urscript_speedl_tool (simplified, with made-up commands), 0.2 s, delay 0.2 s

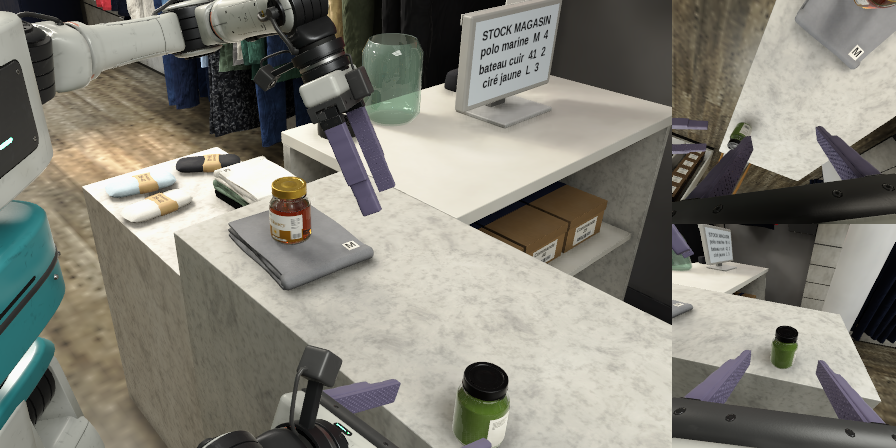R 94 500 466, 64 43 64, 70 0 -71, 104. L 53 391 761, 39 88 -26, 24 18 96, 100. Camera 594, 0 50 87, 100 0 0

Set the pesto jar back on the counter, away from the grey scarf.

halt
